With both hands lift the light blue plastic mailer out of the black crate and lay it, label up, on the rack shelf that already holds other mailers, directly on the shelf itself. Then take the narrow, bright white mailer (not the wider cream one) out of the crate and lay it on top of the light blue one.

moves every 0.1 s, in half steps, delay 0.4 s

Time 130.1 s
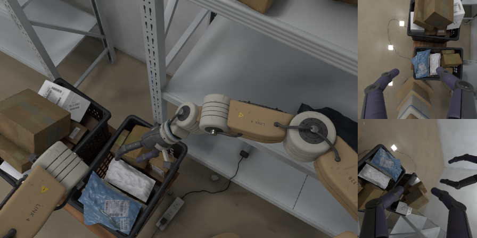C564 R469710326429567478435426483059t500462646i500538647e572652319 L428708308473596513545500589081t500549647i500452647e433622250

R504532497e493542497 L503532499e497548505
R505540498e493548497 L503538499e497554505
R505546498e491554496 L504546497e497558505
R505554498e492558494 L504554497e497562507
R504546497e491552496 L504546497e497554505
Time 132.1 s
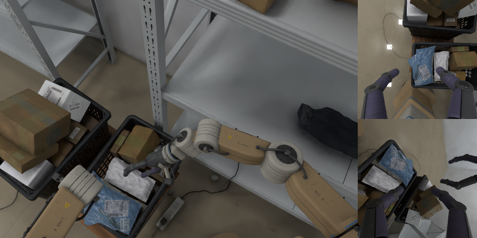C564 R469751326429567478435426483059t500462646i500538647e571698320 L428750308473596513545500589081t500549647i500452647e429668251

R504528497e496536500 L504530497e500538504
R504530497e495538502 L504530497e500542504
R505536498e495544502 L504536497e497548505
R505536498e496540500 L501536498e500546504
R504534497e496538500 L503534499e499540506
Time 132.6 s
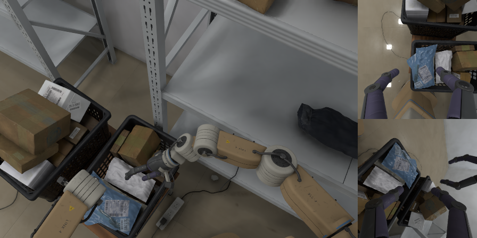C564 R469761326429567478435426483059t500462646i500538647e571708321 L428759308473595513545500589081t500549647i500452647e428678252

R504534497e495538502 L503534499e499540506
R504532497e495538502 L504530497e500538504
R504532497e495540502 L503532499e500540504
R504532497e495540502 L503532499e499540506
R504532497e495538502 L503530499e499536506
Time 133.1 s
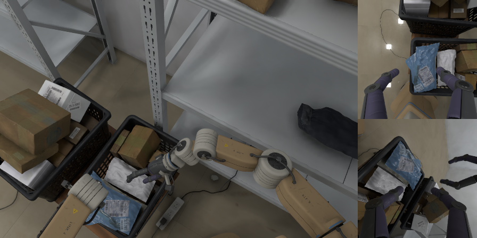C564 R469771326429567478435426483059t500462646i500538647e571719322 L428769308473596513545500589081t500549647i500452647e427689252

R504528497e496534503 L502528496e500534504
R505530498e496538503 L502530496e500536504
R504530500e496538503 L503530499e500536504
R503532499e495540502 L503532499e499536506
R503532499e495540502 L503532499e499536506
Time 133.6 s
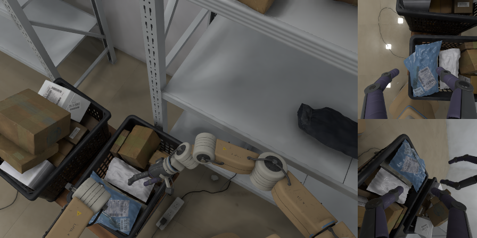C564 R469780326429567478435426483059t500462646i500538647e571730323 L428778308473596513545500589081t500549647i500452647e426698253

R504532497e496540503 L504530497e499536506
R504532497e496542505 L504532497e499536506
R504526497e496540505 L501528498e498534504
R504520497e496536505 L501520498e498530504
R504512497e495526502 L503510499e501522503
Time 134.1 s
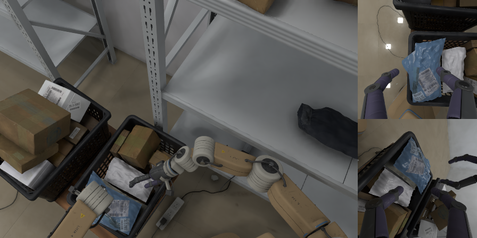C564 R469789326429567478435426483059t500462646i500538647e572740324 L428787308473596513545500589081t500549647i500452647e425706253

Re494514499
hold
hold
hold
R495508493503498504500 L504508497498500499500
